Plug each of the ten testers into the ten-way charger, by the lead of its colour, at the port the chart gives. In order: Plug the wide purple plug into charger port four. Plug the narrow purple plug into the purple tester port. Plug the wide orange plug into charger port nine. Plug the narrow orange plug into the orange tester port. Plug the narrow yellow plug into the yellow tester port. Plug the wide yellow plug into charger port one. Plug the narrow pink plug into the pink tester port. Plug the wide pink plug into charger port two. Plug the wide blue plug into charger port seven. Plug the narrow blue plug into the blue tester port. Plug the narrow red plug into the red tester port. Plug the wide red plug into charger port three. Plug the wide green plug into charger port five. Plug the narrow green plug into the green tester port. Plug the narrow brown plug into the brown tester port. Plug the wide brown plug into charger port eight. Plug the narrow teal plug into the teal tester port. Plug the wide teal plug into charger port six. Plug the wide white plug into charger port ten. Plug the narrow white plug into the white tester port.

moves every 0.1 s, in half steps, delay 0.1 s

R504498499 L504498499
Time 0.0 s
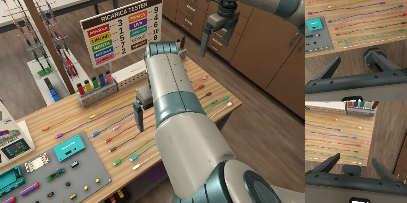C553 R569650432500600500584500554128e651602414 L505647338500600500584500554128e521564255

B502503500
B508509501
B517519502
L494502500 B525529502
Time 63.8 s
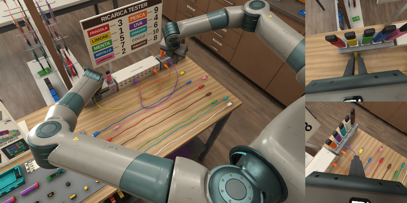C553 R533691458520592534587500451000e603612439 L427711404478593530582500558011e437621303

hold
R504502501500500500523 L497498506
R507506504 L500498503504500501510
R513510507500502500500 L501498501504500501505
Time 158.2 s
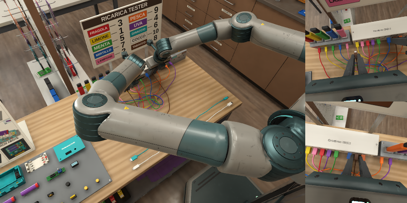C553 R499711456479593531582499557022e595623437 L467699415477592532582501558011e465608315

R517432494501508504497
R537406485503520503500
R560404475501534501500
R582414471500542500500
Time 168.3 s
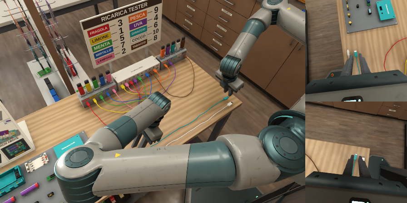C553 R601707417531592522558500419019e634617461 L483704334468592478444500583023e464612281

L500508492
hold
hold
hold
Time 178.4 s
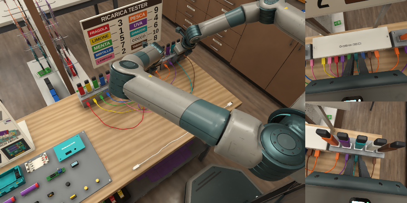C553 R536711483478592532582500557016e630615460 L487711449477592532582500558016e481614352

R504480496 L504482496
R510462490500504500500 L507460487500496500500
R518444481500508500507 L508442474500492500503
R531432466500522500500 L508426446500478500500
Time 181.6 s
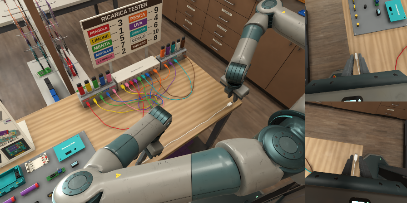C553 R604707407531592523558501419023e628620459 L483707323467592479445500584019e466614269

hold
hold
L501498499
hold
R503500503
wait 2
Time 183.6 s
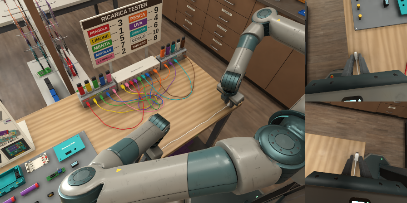C553 R604720408532592523558500418022e628629458 L484720322468592477441500581019e465620273

hold
R504502499
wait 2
R496478496500498500500 L507478504500502500500
R487452496500492500500e483462497 L510456513500506500500
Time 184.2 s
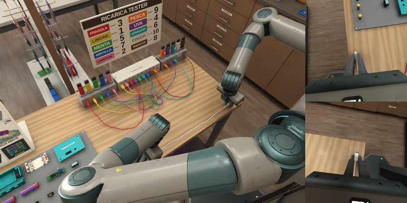C553 R604720408531592522558500418015e629629458 L484720322468592477441500581011e465620273

R473420505500480500500e475428497 L510428524500518500500
R465398513500466500500e476406499 L506410534500530500500
R455384523500456500500e482398499 L503400542500540500500
R451380530500450500500e491396497 L498394548499546501500
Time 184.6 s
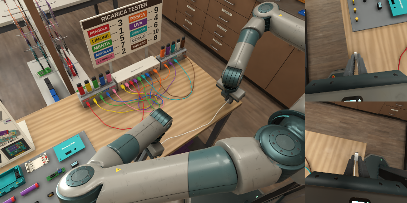C553 R601711408529592525564500424015e626621458 L485712325467592480447500585011e465618272

R438394538501446499500e491408494 L498400557499550501500
R428416545501446499500e493422493 L495410565499552501500
R409446554501446499500e489444492 L494432581499552501500
R393468561501446501500 L493454596500552500500
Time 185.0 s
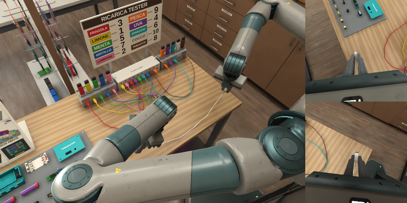C553 R592694413522592532583500444015e625606457 L484697334463592489470500596011e465612273

R382488567501444501500 L493480613500550500500
R378498571500444503500 L490496625500550500500
R375502571500444503500 L492504632501552501500
R375504571500444503500 L492508634501552501500
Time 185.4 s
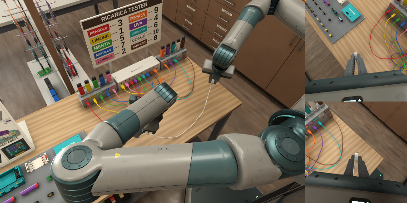C553 R574691423512592536595499470015e622602456 L482692349461592498497501600011e464607283

R374504570501444501500 L492510634503552500500e500492583
R375504568503444503500 L492512634503552500500
R374504570503444503500 L492510634503552500500
R374504570501444504500 L492510634503552500500
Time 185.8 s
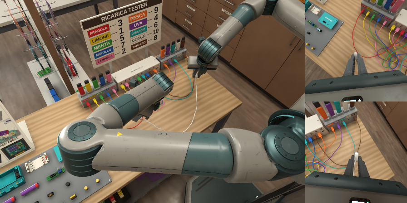C553 R555692434502593538600499499015e620602454 L481693370462592509524501597011e463606296

R374510570500444503500 L492510634501552501500
R376520569500444503500 L495510634501552501500
R382544569500446503500 L495510634501552501500e511498578
R392568568500450503500 L493510633503552500500
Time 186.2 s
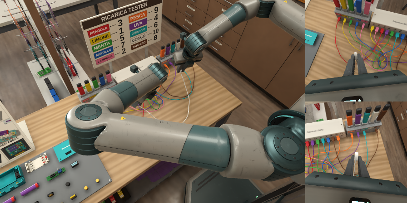C553 R535693445490593536596499528015e616604453 L479695391466592519550501587011e464606307

R406588562500456503500 L495510632501552499500
R422592558501462504500 L493510627501550499500
R441574549503472503500 L496508610503542500500
R459548539 L495506588501534501500
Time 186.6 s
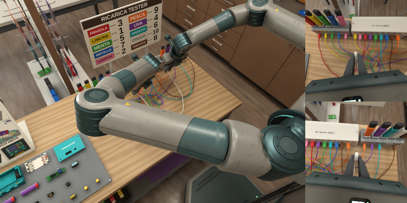C553 R519704455481593532586500551015e611614450 L478698412473592527572500570011e467606319

R478524523 L499502555501522501500
hold
hold
R503500500
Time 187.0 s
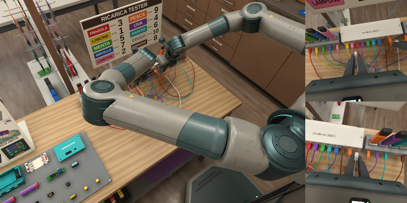C553 R514711460478592532582500557015e608619448 L477699423477592531581500558011e468607325

hold
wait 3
L506496500
R504496499
hold
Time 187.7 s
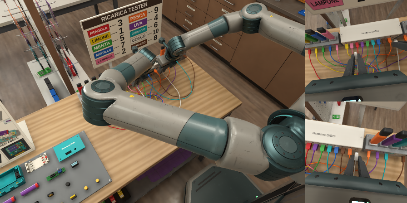C553 R514711460478592532582500557015e608619448 L477699423477592532582500558011e468607325

L503498500
hold
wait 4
R499498499
R496500499
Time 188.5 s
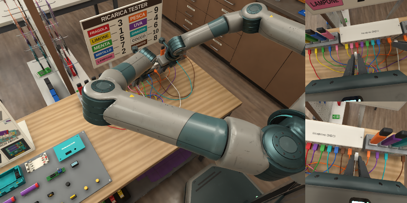C553 R514711460478592532582500557015e608619448 L478699423477592532582500558011e468607326

R490500504
R489498511
R486498520
R486498523
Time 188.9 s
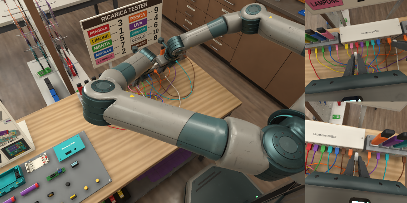C553 R512711460478592532582500557015e607620447 L478699423477592532582500558011e468607326

R485498524
R486498526
R486498523
R488498521
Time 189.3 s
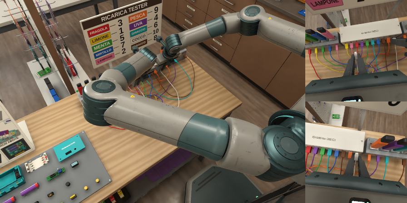C553 R511711463479593530582500557015e605621446 L478698423477592532582500558011e468607326

R490498519504500504500
R494498511
hold
hold
R499498507
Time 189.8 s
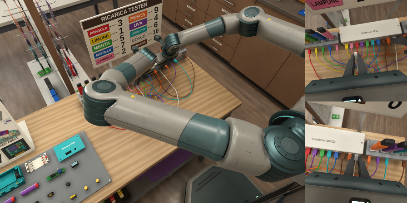C553 R510711464479593530582499557015e605621445 L478698423477592532582500558011e468607326

R503498503503500506510
hold
R503496503
R500492497
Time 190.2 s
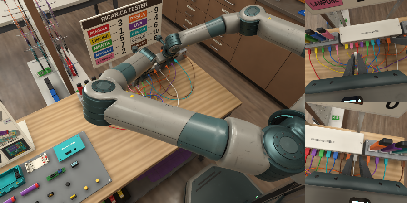C553 R510711465478593531582500557024e606621446 L478699424477592532582500558011e468607326

R501480496 L503496497
R507456493500502500493
R520430491500504500500 L507494498
R547406495500512500500 L523480508
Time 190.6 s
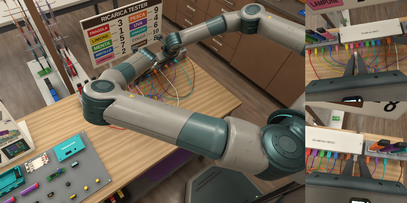C553 R510708464478592532582500557017e606619447 L477699423477592532582500558011e468607326

R578398503500520500506e554420536 L544466521
R609412517499526501500 L573454540e522474558
R632436528499528501500 L595452557e532470579
R646464536499528501500 L610462571
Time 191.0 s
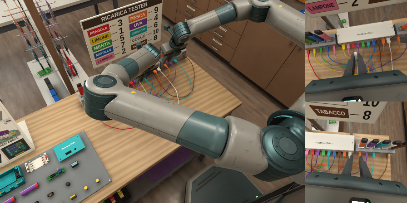C553 R521694465481592534588500548023e614608452 L484694427477592532582500558011e470605329

R653482540500528500500 L617476578
R655492542499528499500 L618490582
R656494543499528499500 L617498583
R658496542499528499500 L617502583
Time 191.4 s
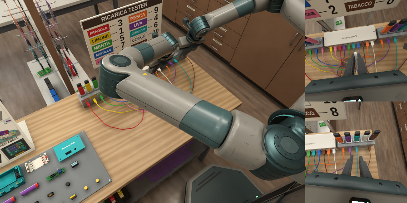C553 R544691471485592536594501535023e631602460 L501691439477592531582501558011e477602344

R658496542499528499500 L618504585
R656496543500528497500 L618504585
R655498542500528497500 L618502585503500500500
R655498542499528499500 L618504585
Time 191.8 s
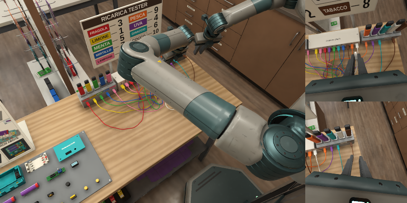C553 R568690478491592538598501521023e651600465 L519691452477592531581501558011e488604361

R655498542500528500500e625496507 L617506583e599518599
R653496540500528500500 L614510586e607518593
R653496540500528500500 L609518586
R652496539499528499500 L589542587
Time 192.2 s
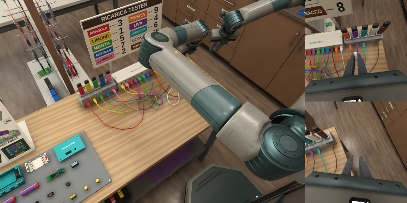C553 R592690485496592539600501506023e671599467 L537693465477592531581500558011e503606376

R650494540500528497500e623502486 L565568583
R649494539500528497500e620502480 L536586572
R645494538501526499500e617500474 L514588561
R626496531501522499500 L498570545
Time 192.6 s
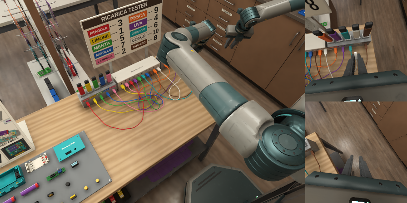C553 R615690491502592538600501492023e692600464 L548703478477592531581501558011e518614387

R602496524500518500500 L491544535
R565496513 L489520520
L490508510
hold
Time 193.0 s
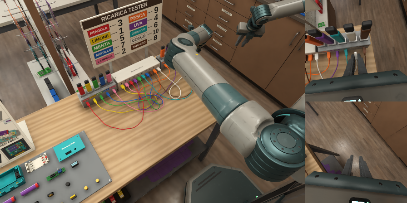C553 R630689495505592538598501483023e706600460 L547710484477592532581500558011e525621390

hold
R500498497501502499500
hold
R500498497
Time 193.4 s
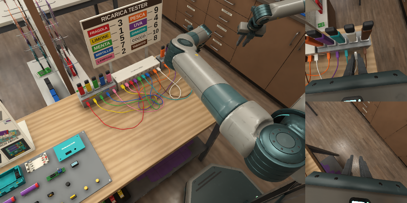C553 R631689495506592538598501482023e708601460 L546711485477592532582500558011e525622390

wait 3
L499496496
R496496496 L497496494
R494496494
hold
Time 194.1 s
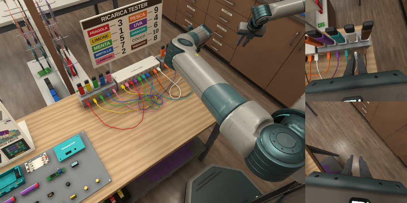C553 R631689495506592538598501482023e707601460 L546711484477592532582500558011e525622390

hold
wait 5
L497498503
L494498509
L492498511
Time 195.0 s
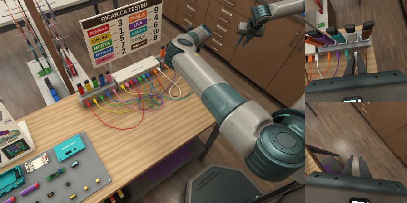C553 R630689495506592538598501482023e707601460 L546711484477592532582500558011e525622390

L490498513
L489498514
L487498516
L487498516
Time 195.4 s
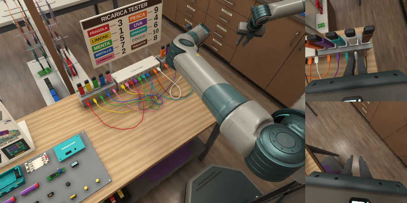C553 R630689495506592538598501482023e707601460 L545711487477592532582500558011e527623390

L483498517
hold
hold
hold
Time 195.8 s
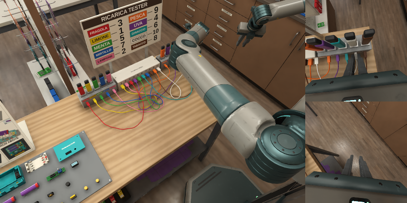C553 R631689495506592539598501482023e706601460 L544711488478593531582500558011e529624391

hold
hold
R486496492500496500540 L493498504
R469492486500494500540 L494498500503500503510
